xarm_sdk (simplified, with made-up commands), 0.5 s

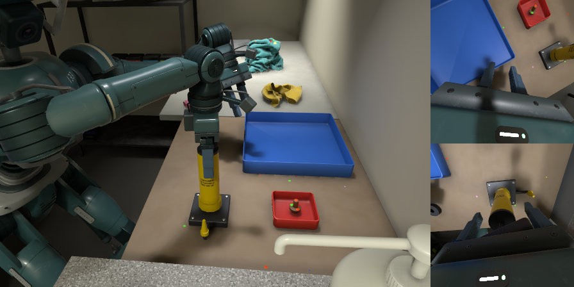R 509 -11 156, 0 0 -100, 35 -94 0, 92. L 522 235 163, 41 -21 -88, -46 -89 0, 32. Base. Camera 717 -550 539, -29 81 -51, 95 32 -3
right.set_servo_cartesian([509.3, -11.3, 155.8, 179.8, 0.0, 20.4])
right.set_gripper_position(707)
left.set_servo_cartesian([522.3, 234.6, 162.8, -179.9, -27.8, -27.5])
left.set_gripper_position(244)
base.move(0.0, 0.0, 0.0)

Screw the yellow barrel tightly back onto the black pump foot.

right.set_servo_cartesian([509.1, -10.3, 155.5, 179.9, 0.2, 87.7])
right.set_gripper_position(398)
base.move(-0.1, 0.0, 0.0)
